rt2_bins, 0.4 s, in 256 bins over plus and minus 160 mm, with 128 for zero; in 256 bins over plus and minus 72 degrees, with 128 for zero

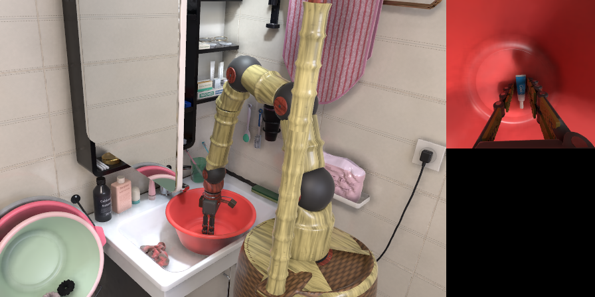R 481 -88 28, 2 0 -100, -52 85 -1, 33. Camera -426 836 971, 63 -67 -40, -71 -70 6

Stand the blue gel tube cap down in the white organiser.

0 128 128 125 128 128 128 191
